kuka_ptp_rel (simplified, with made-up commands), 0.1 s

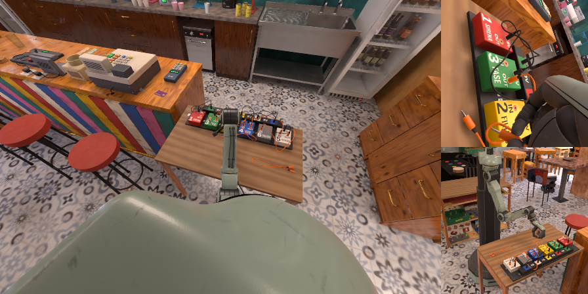R joints -36 20 107 -2 -87 -32, 576 346 104, 30 -21 -93, 50 87 -4, 0, tips 22 42 128, 25 67 130, 8 54 76, -13 51 67. Torso joints 625. Base. Head 38 57. Camera 86 43 772, 44 34 -84, 61 -79 0

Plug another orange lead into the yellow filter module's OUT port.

PTP_REL {A1 -1.13, A2 -0.02, A3 -0.73, A4 -2.84, A5 3.76, A6 -4.36}
